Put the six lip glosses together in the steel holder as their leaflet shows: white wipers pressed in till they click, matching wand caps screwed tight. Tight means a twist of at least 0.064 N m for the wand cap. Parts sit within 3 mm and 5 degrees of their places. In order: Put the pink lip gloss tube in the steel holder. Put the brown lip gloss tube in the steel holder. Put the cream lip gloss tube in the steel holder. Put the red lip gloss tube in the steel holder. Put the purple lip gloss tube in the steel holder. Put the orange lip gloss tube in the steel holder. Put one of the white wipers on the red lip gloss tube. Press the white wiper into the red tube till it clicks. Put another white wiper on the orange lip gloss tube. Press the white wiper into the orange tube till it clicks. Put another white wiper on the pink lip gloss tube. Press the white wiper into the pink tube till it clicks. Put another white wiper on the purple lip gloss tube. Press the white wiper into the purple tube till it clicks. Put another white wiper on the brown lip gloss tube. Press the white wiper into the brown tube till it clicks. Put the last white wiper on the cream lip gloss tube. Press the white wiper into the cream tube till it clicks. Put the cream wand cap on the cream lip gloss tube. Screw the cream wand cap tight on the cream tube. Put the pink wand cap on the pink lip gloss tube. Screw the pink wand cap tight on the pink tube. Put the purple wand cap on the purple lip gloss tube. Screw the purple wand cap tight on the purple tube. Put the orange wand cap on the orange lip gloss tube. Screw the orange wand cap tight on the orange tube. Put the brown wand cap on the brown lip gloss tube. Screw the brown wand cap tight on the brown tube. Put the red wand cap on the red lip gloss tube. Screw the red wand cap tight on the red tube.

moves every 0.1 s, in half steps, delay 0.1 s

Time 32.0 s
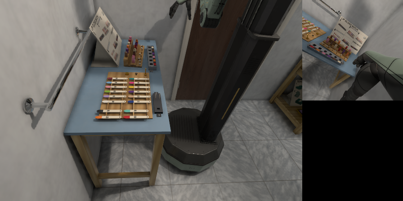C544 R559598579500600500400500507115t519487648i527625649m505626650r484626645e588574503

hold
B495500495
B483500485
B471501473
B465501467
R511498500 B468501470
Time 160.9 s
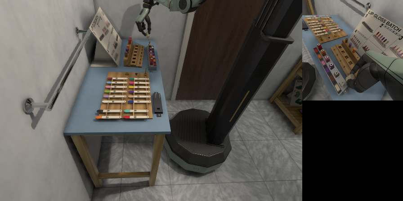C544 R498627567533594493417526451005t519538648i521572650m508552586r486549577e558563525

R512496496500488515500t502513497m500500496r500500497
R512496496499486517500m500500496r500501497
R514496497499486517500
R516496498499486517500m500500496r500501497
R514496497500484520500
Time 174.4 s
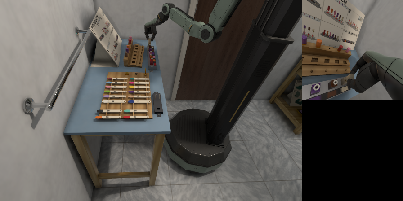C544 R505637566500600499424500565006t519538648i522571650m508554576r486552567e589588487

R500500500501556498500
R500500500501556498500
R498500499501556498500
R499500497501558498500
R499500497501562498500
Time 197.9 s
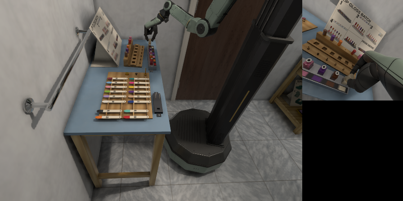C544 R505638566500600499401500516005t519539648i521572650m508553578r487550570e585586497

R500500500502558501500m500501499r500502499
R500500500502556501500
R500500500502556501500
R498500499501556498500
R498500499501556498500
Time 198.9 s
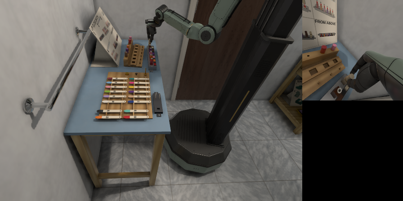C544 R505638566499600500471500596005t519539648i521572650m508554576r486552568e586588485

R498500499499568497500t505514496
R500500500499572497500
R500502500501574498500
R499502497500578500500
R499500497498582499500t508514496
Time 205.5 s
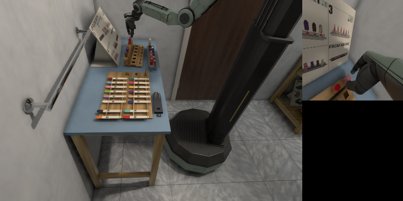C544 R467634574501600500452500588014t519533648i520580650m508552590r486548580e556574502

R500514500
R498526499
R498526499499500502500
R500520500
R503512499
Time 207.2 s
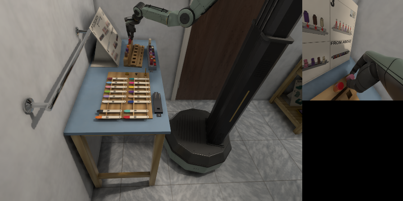C544 R466640574499600500452500588007t520537649i521572650m508552590r486548580e556574503

Rt501512496
Rt502513497i502489497m500500496r500500496
Rm500500496r500500497
R500490500t502511497m500500496r500500497e500490500
R500474500m500500496r500501497e500474500
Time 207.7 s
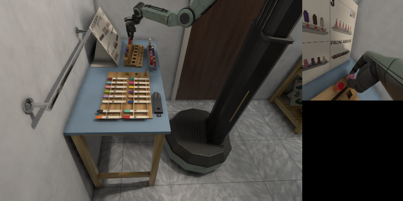C544 R467640574500600500452500588005t519538648i522572650m508552583r487548574e556574502

R500460500e500462500
R501450498m500500496r500501497e500458500
R501448498e500458500
R500454500m500501497r500501497e500458500
R500460500e497458501
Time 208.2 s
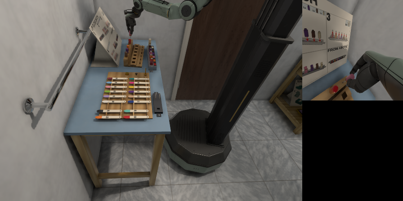C544 R467627574499600500452500588005t519538648i522572650m508552578r486550570e556564502

R500466500e497458501
R500478500m500501498r500501499e497464501
R500492500
hold
hold
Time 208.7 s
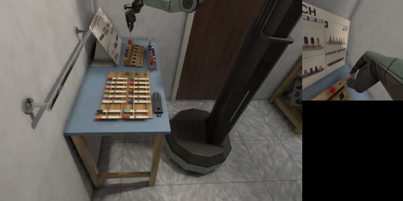C544 R467621574500600500452500588006t519538648i522572650m508554575r486551568e556554503

hold
hold
R510494496500486500500
R521492491500472500500
R532494490500464500500
R540496487500458500500
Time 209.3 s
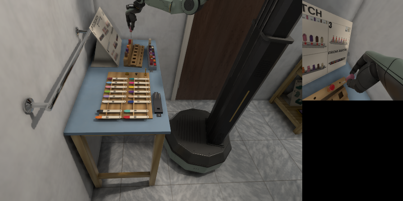C544 R469620573500600500443500582006t519538648i522572650m508554575r486551567e560557502

R543498481500456500500
R540500476499456502500
R536502470497454501500
R533502462498450499500
R528500453498446499500
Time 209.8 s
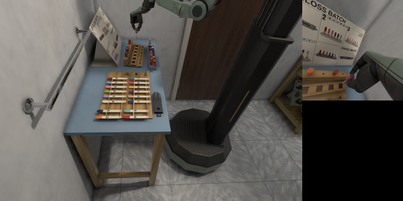C544 R480620567499600500414499552006t519538648i522572650m508554575r486551567e572563499

R524500443498442499500
R523500436498438499500
R524502432498436499500
R525502430498434499500
R525500430496434498500
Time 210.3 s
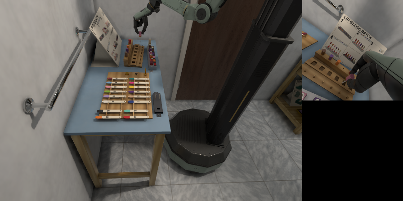C544 R487620551499600501400499497006t519538648i522572650m508554575r486551567e578566496

R526500433496434498500
R530500439497434497500
R538502446497434497500
R546502457498432499500
R554500469498432499500
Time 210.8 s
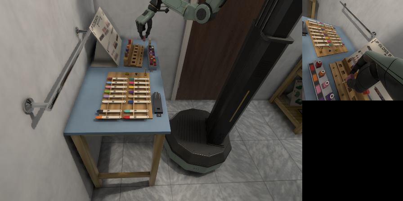C544 R495620534500600501421500438006t519538648i522572650m508554575r486551567e578565496

R555502477497436497500
R539506484498444495500
R521510491498456495500
R508508497499476497500
hold
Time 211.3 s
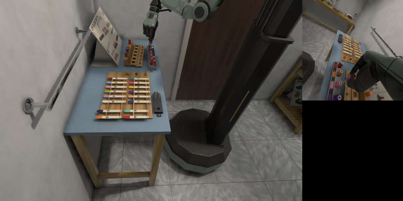C544 R507621528499600500466500406006t519538648i522572650m508554575r486551567e574564499

R503500499499500497500
hold
hold
R502500501
R504502502
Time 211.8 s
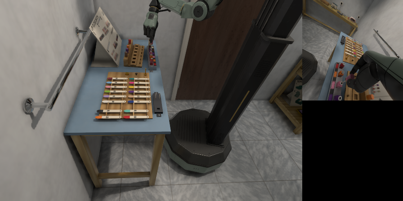C544 R507622528500600500469500405006t519538648i522572650m508554575r486551567e574563499

R504510500500496500500t503511497
R503516499500490500500
R500518500500488500500
R500522500500484500500
R498526499500468500500
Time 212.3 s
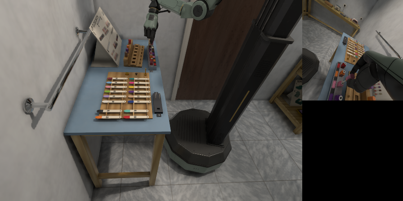C544 R508624528500600500474500403006t521538648i522572650m508554575r486551567e573563500

R497524501501452498500
R498526499501442498500
R498528499500440500500
R498524499500448500500
R498518499500460500500
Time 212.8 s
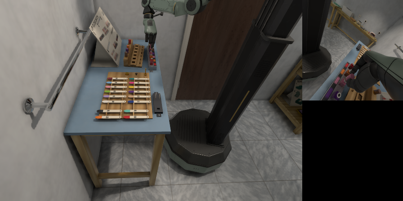C544 R508632528500600500519500402006t521538648i522572650m508554575r486551567e562557505

R500512500502492501500
R500508500502522501500
R501506498500536500500
R500504500500542500500
R499506502500562500500
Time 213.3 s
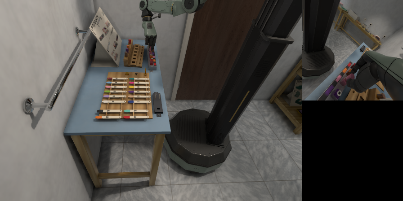C544 R507635528500600500521500402006t521538648i522572650m508554575r486551567e560556505

R500504500500580500500
R500502500500572500500
R500504500499552502500
R500506500501558503500
R499504502502580501500
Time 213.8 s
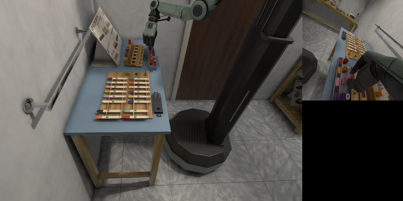C544 R507637528501600500462500408006t521538648i522572650m508554575r486551567e574563500

R502502501502588501500
R502502501501588503500
R502502501501582503500
R500502500501574503500t500511497
R500502500502570501500
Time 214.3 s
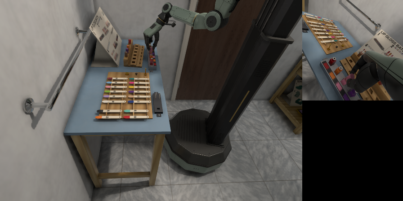C544 R507637529501600499407500463006t521538648i522572650m508554575r486551567e592571483

R502500501502564501500
R502500501502556501500
R500502500502552501500
R500500500502550501500
R501500498502548501500
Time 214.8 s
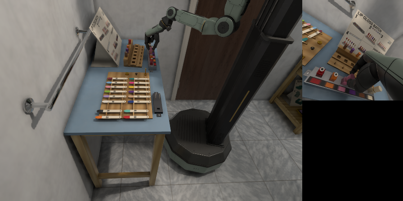C544 R507637529500600499402500521005t519538648i522572650m508554575r486551567e602572472

R501502498502546501500
R500500500503546499500
R502500501501546498500
R500502500500546500500t503511497
R500500500500546500500
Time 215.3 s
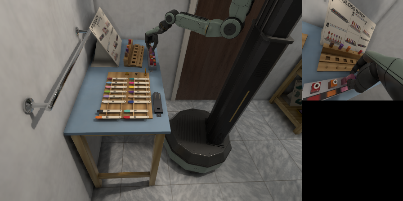C544 R508637529500600500421500562005t519538648i522572650m508554575r486551567e607572469

R501500498500546500500
R500500500500548500500
R500500500500550500500
R501502498500554500500
R501500498499558497500
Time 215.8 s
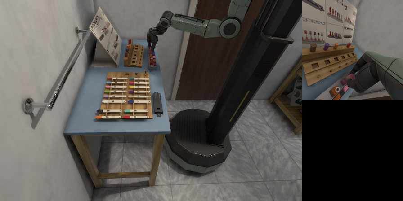C544 R508637529499600500457500590006t520538648i522572650m508554575r486551567e604572470

R500502500499562497500
R498502499498568499500
R499500497498576499500
R501502498499582497500
R500502500499584497500
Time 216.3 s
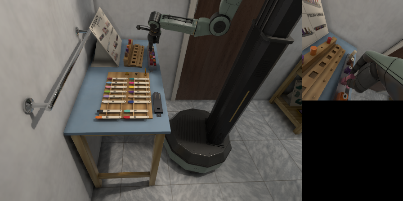C544 R508637529499600500520500598006t520538648i522572650m508554575r486551567e589571475

R498500499499574497500
R501500498497540497500
hold
R500500500
hold
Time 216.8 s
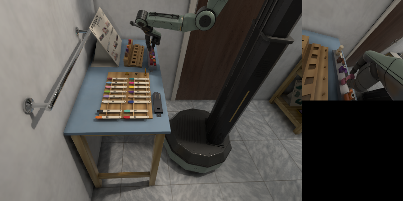C544 R508637528500600501565499576006t520538648i522572650m508554575r486551567e574567479

hold
R500500500499498502500t501507498i500493498
R500500500499496502500t500501500i500499500
R501500498500496500500t500499500i500501500
R501500498500490500500
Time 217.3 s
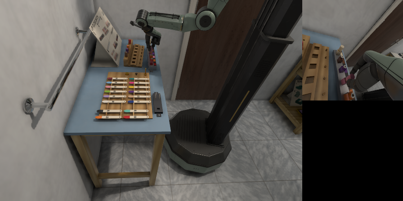C544 R508637528500600500563500577006t520538648i521572650m508554575r486551567e574567479

R500502500500458500500t500499500i500501500
R499502502500426500500i500501500
R502500501500416500500t500498500i500502500
R502498501501418503500
R500498500501424503500m500500501r500500501
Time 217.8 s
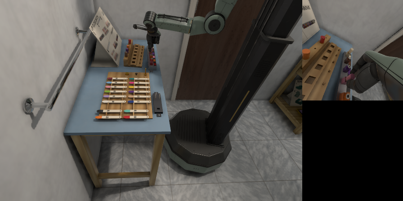C544 R508637528501600499521501598009t520536648i522575650m508554575r486551567e588571475

R500498500501432503500i499502500m500500502r500498506
R499500502501438503500m500499508r500499506
R499500502501440503500m500497508r500499506
R500498500501444503500i500501500m500499509r500499506
R500498500501450503500m500501505r500499505
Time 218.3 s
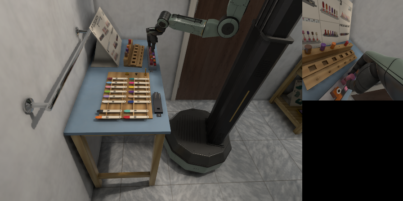C544 R508637529500600499457501590011t520535648i521577650m508552582r486550574e603572471

R500500500499454502500m500502504r500499504
R500500500500454500500m500500503
R499500502502454501500m500500502
R499498502499454502500m500500502
R502498501499456502500
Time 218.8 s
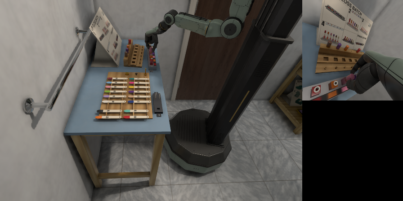C544 R507637529500600500421500561012t520534648i521578650m508552589r487548579e607572469

R499498502500456500500
R500500500500452500500
R500500500500450500500
R500500500500450500500
R500500500498448499500
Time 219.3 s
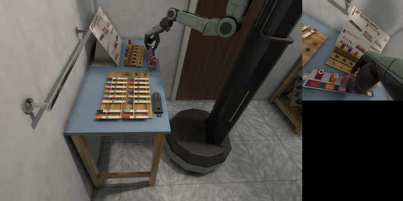C544 R507637529500600500402500520012t520534648i521578650m508553590r487548579e603572471

R499500502498442499500
R499500502498436499500
R500500500501430498500
R500500500501424498500
R498500499499418497500
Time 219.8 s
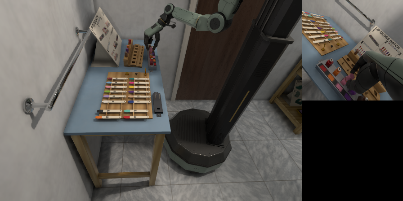C544 R507637528500600501407500463012t520534648i521578650m508553590r487548579e593571482

R498500499499412497500
R500500500499408497500
R500498500499406497500
R501498498499406497500
R501498498500406496500
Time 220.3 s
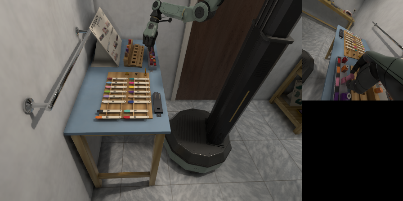C544 R507637528499600500467500406012t520534648i521578650m508553590r487548579e573563500

R501498498502406496500
R501498498501422498500
R501498498502458496500
R500498500502488496500
hold
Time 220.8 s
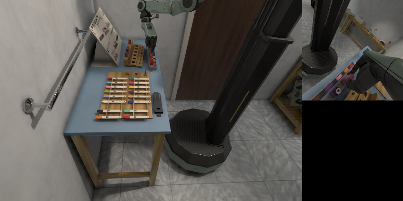C544 R507637528499600500538500407012t520534648i521578650m508553590r487548579e557554506

hold
R500500500500502500500t500502501i500496500
R500502500500504500500t500504501i500494500
R502502501500506500500t500505500
R502500501500512500500t500502499i500497499
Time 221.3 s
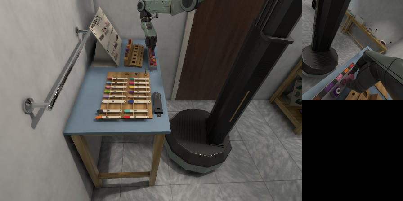C544 R507637528500600500537500407009t520536649i521575651m508553590r487548579e557554506

R500500500500544500500t500506498i501493498m500500498r500500499
R499502502500578500500t501511497i502489497m500499496r500500496
R501500503500592500500t501514496i502488496
R502500501500594500500m500500496r500500496
R500500500499594502500t502513496i502488496m500500496r500500497
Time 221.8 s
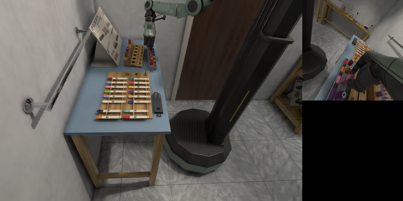C544 R507637528501600500487500401005t519538648i521572650m508552587r487549576e568560503

R500500500501594503500m500500496r500500497
R500500500502592501500m500500496r500501497
R500500500501590503500
R502500501501584503500t503512497m500500496r500501497
R502500501501576503500
